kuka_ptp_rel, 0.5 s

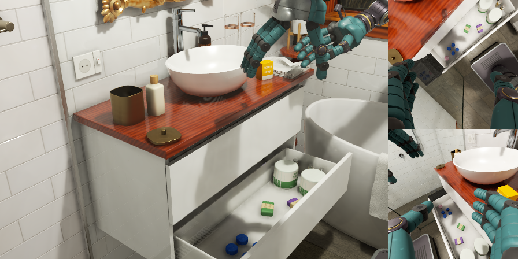R joints 33 40 1 111 65 56 -52, 669 -191 643, 38 84 -38, 86 -47 -21, 110, tips 0 -71 232, 37 67 234, 0 68 234, -37 68 234. L joints -48 26 -46 122 -13 35 62, 585 184 707, 14 8 -99, -66 -73 -15, 202, tips 0 119 232, 37 -117 235, 0 -117 235, -37 -117 235. Torso joints 189. Camera -1 1294 1104, 59 -68 -44, -76 -64 -3

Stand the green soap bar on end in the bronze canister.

R: PTP_REL {A1 -6.11, A2 -0.83, A3 -2.22, A4 5.53, A5 2.59, A6 -12.82, A7 8.17}
L: PTP_REL {A1 5.37, A2 -0.61, A3 2.88, A4 -2.51, A5 2.93, A6 2.38, A7 -5.45}
